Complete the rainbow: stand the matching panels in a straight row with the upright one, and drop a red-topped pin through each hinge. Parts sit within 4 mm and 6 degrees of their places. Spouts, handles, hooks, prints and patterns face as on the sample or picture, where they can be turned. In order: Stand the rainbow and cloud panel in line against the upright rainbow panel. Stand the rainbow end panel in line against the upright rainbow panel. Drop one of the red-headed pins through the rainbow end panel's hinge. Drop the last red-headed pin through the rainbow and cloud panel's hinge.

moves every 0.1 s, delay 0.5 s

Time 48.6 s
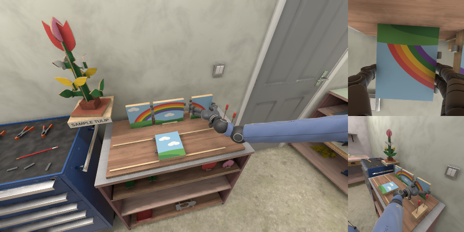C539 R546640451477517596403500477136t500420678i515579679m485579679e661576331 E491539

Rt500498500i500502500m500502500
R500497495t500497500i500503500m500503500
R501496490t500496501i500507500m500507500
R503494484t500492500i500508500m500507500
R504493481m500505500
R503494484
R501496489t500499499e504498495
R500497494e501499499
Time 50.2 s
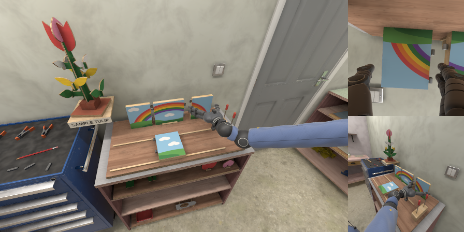C539 R548638442477517596403500477152t500408676i515590678m485590678e665575326 E491539

hold
hold
hold
hold
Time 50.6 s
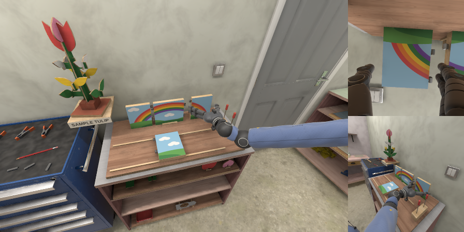C539 R548637442477517596403500477152t500408676i515590678m485590678e665575326 E491539

R499497498499500498500t500509500i500492500m500492500
R500495496498499496500t500513500i500488500m500488500
R500492494496498493500t500511500i500489499m500490499
R500490492494497489500t500509500i500490499m500490499
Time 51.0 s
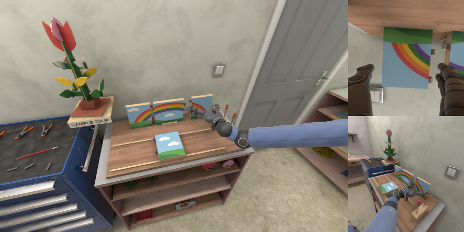C539 R548637442477517596403500477152t500408676i515590678m485590678e665575326 E491539

R500488491492496487500t500507500i500489500m500490500
R501487490491496485500t500506500i500488500m500489500
R500486490490495484500t500506500i500488500m500488500
R501486490490495484500t500506500i500488500m500489500e503471499
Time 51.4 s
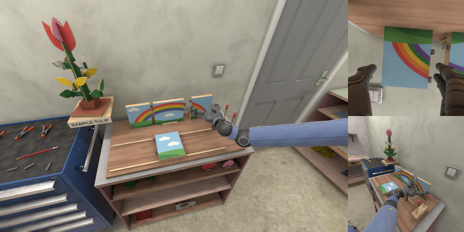C539 R548637441477520595403503476138t500419677i515580679m485580679e667572324 E491539

R502486490490494485500t500507500i500488500m500489500e501471502
R501485490489493485500t500508500i500488500m500488500
R501485490489493485500t500509500i500488500m500488500
R500486492489493485500t500509500i500490500m500488500
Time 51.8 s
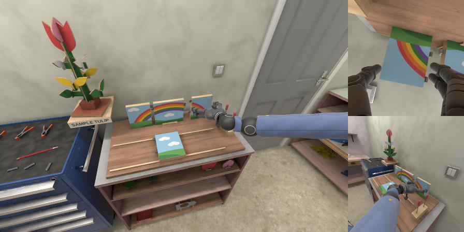C539 R548632438478535591407520469116t500428677i515566678m485567678e671562321 E491539

R499486495489492486500t500509500i500495500m500495500
R498485498489492486500t500509500i500497500m500496500
R497483501489491486500t500509500i500498500
R496483504489491487500t500501500i500497500m500497500
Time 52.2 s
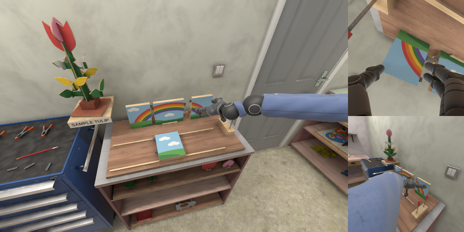C539 R549627433479552583417536456093t500437677i515552678m485553678e670551323 E491539

R496484505489490487500t500511499i500490499m500489499e480473518
R496484506489489488500t500501500i500499500m500499500
R495484507489489489500t500512498i500494499m500493499
R495486509489489489500t500501500i500505500m500505500
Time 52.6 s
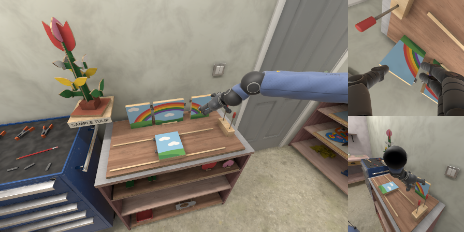C539 R550622431482568571433544441074t500448677i515545678m485545678e664540329 E491539

R495490511489488489500m500504500
R495492512490488490500t500496501
R495494513490488491500t500498500
R495495514489487492500
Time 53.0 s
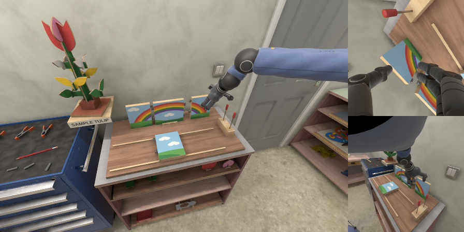C539 R549616434485581557452545425062t500455677i515539678m485539678e656529336 E491539

R495495514489487492500
R494495514489487493500e462478521
R494496515489487493500e459472519
R495495515490487494500e458478519
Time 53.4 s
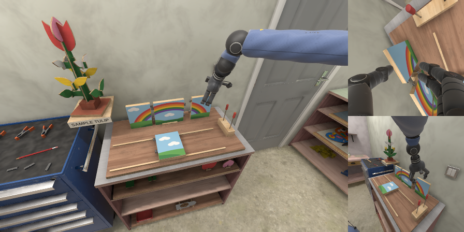C539 R548612438489591541474537411064t500456677i515543678m485542678e644522344 E491539

R496497514490487495500e456483519
R497498513490487495500e454484518
R496499511492489496500e458490517
R496501507494492497500
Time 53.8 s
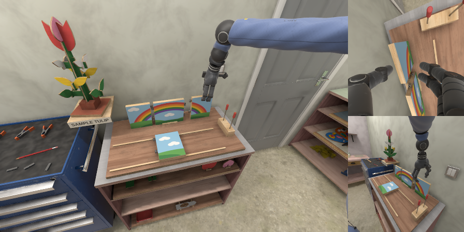C539 R546612445493597522496522403065t500455676i515543678m485543678e628513353 E491539

R498503503496496498500
R499502501498498499500
hold
hold
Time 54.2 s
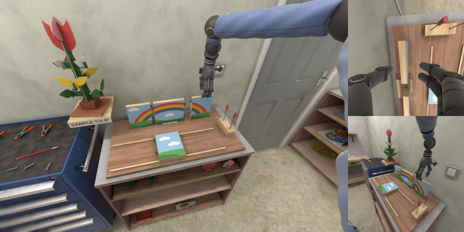C539 R545611451498600506517506402065t500455676i515543678m485543678e610505360 E491539

hold
hold
hold
R499504500t500508500i500492500m500492500
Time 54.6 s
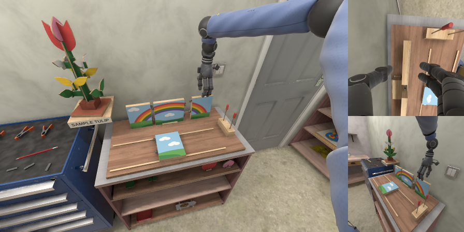C539 R545613453499600500524500403065t500455676i515543678m485543678e605506362 E491539

R499510500t500512500i500488500m500488500
R498517500t500512500i500488500m500488500
R498520499t500512500i500489500m500488500
R499517498t500512500i500489500m500488500
R499510499t500512500i500489500m500488500
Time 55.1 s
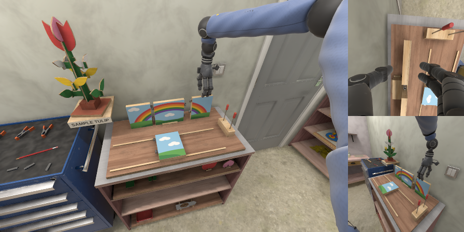C539 R545614453500600500524500403062t500457677i515542678m485541678e605506363 E491539

R499504499t500511500i500489500m500489500
R499500498t500505500i500496500m500495500
Rt500501499i500501500m500499499
Rt500511495i500493497m500491496
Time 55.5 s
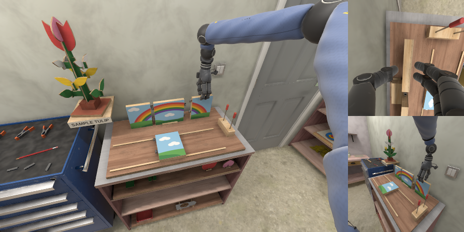C539 R544622453500600500524500403031t500473677i515527678m485526678e605511364 E491539

Rt500522490i500484494m500483493
Rt500529486i500477491m500477490
Rm500477490
Ri500478491
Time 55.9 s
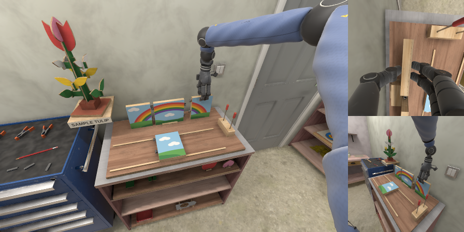C539 R544623453500600500524500403019t500479677i515521678m485520679e605511365 E491539

R499496499m500476490
R498495499499500499500
R495494497
R491494496499500500500
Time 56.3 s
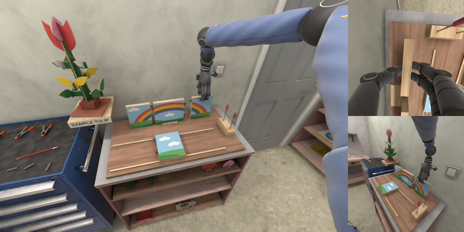C539 R544624453500600500524500403015t500482676i515520678m485519678e605512365 E491539

R488495495499501500500
R486496494
R486498494499500499500
R488499495
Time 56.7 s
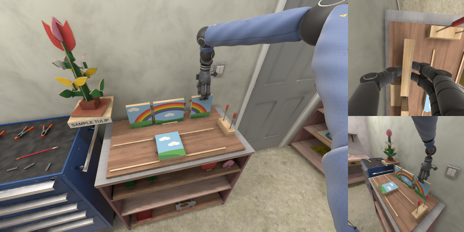C539 R543623453500600499524499403015t500482676i515520678m485519678e604511365 E491539

R491499497500500500500
R495499498
hold
hold
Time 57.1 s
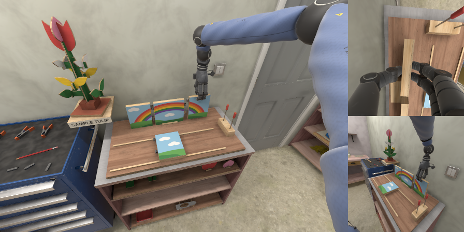C539 R538622451501600498523498403015t500482676i515520678m485519678e601511366 E491539

hold
hold
hold
R499498498
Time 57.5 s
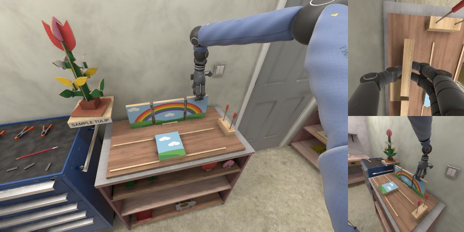C539 R536622450501600498523497403015t500482676i515520678m485519678e600511367 E491539

R499499498501499500500
R500500498
R500500497501499500500
R499501498
R499500498501500500500
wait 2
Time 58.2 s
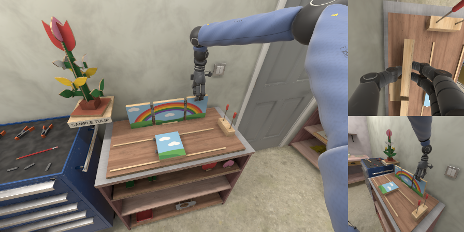C539 R536623450501600498524498403015t500482676i515520678m485519678e600511366 E491539

hold
hold
hold
R499498499t500514494i500488496m500488496
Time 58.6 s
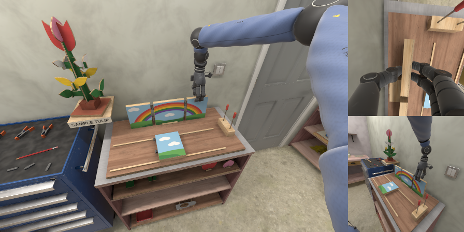C539 R536624450500600499524499403015t500482676i515520678m485519678e602511366 E491539

Rt500499500i500499500m500499500
Rt500499500i500501500m500501500
R499497499t500498500i500503500m500503500
R499494499t500498500i500504500m500504500e497498500
R500489498t500492500i500508500m500507500e498495499
R502483497t500492500i500506500e500494498
R505479496i500503500e502493496
R514475492e508490493
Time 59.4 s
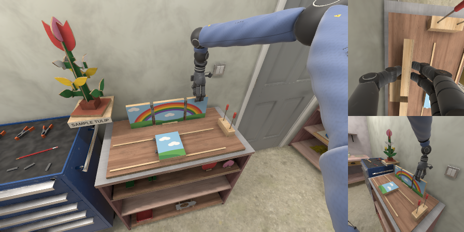C539 R536623450500600499524499403019t500479676i515521678m485521678e601511366 E491539

R523475488499500500500e512482488
R534479484498500500500e518479483
R542485481e526487482
R546492479498501499500e532497483
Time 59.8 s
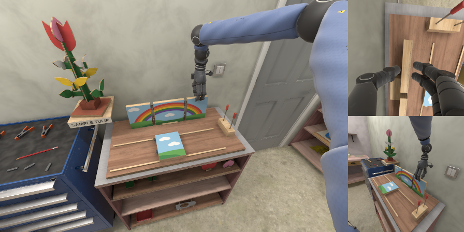C539 R537619450500600500524500403033t500472676i515528678m485527678e603507364 E491539

R547498478497501499500e532502484
R545504480e530505485
R540509482498500499500
R531512484498500499500
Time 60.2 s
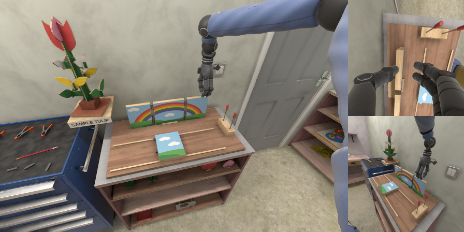C539 R549609444500600498524498403035t500471676i515528678m485528678e613499356 E491539

R522511488498501499500
R512509493
R504506497
R500503498
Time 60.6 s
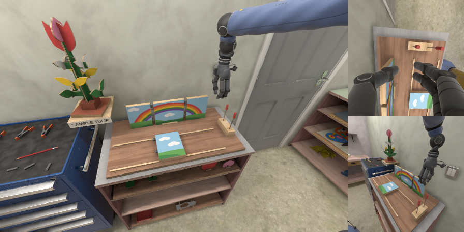C539 R570610436501600496524496403035t500471676i515528678m485528678e627500348 E491539

hold
hold
R500498499
hold
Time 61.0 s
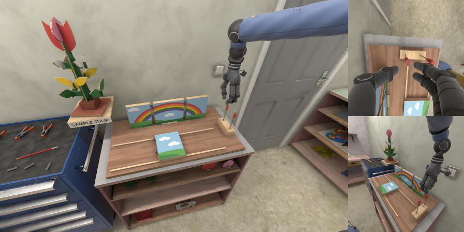C539 R578615432501600494523493403035t500471676i515528678m485528678e632502346 E491539

hold
hold
R499503498
R499509497
